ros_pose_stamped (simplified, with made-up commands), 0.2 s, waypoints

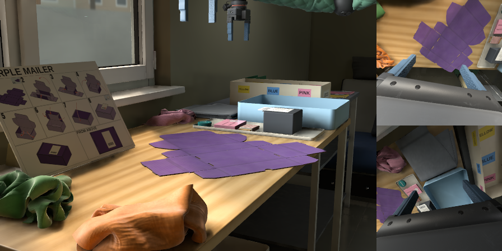R 886 53 336, 0 0 -100, 0 -100 0, 110. L 557 726 390, 0 0 -100, 1 -100 0, 110. Base. Camera -225 1684 338, 64 -74 -19, -76 -65 0
right_pose: {position: {x: 0.8856, y: 0.0532, z: 0.3355}, orientation: {x: 1.000, y: 0.000, z: -0.001, w: 0.001}}
right_gripper: {position: 0.1100}
left_pose: {position: {x: 0.5568, y: 0.7261, z: 0.3903}, orientation: {x: -1.000, y: -0.003, z: 0.001, w: 0.001}}
left_gripper: {position: 0.1100}
base: {forward: 0.0000, left: 0.0000, turn_left: 0.000}

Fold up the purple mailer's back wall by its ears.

right_pose: {position: {x: 0.8855, y: 0.0542, z: 0.3356}, orientation: {x: 1.000, y: 0.000, z: 0.000, w: 0.001}}
left_pose: {position: {x: 0.5565, y: 0.7266, z: 0.3904}, orientation: {x: -1.000, y: -0.002, z: 0.000, w: 0.001}}
base: {forward: -0.0069, left: 0.0175, turn_left: -0.011}
